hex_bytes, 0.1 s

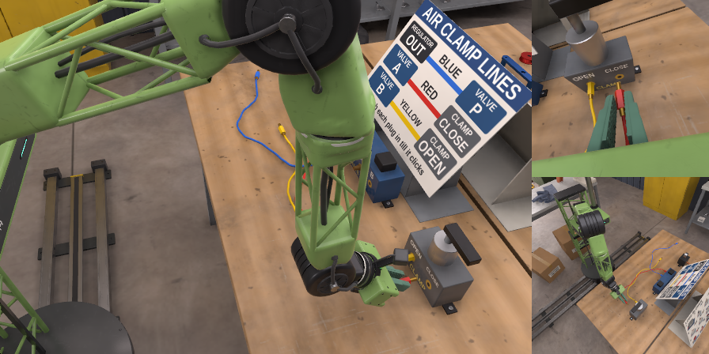R 278 805 471, 75 63 21, 27 1 -96, 14. Base. Camera 886, 0 73 68, 100 0 0

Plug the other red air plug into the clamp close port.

7D980385B800800800FF0800800800
